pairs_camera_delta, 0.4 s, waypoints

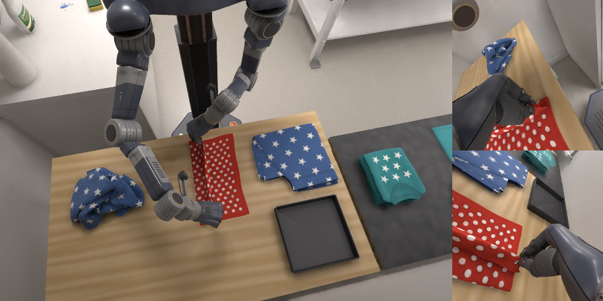R -50 224 949, -2 40 92, 100 -1 2, 0, tips 17 41 125, 21 52 126, 6 47 125, -13 47 122, -28 49 110. L -113 -64 1074, -1 40 92, 95 -28 13, 0, tips 16 -45 124, 22 -56 127, 4 -47 125, -12 -47 122, -28 -50 110. Base. Camera 1852, 1 -40 -92

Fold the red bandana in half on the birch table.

R: position x=+31 y=+6 z=+31 rotation rx=-0.1 ry=+0.1 rz=+0.0 thumb thumb_x=+5 thumb_y=+41 thumb_z=-25 index index_x=-3 index_y=-26 index_z=-13 middle middle_x=+0 middle_y=-9 middle_z=-5 ring ring_x=+0 ring_y=+0 ring_z=+0 little little_x=+0 little_y=+0 little_z=+0 | L: position x=+32 y=+6 z=+31 rotation rx=+0.0 ry=+0.0 rz=-0.1 thumb thumb_x=+5 thumb_y=-39 thumb_z=-24 index index_x=-3 index_y=+28 index_z=-13 middle middle_x=+1 middle_y=+12 middle_z=-7 ring ring_x=+0 ring_y=+0 ring_z=+0 little little_x=+0 little_y=+0 little_z=+0 | base forward=+0 left=+0 turn_left=+0.0
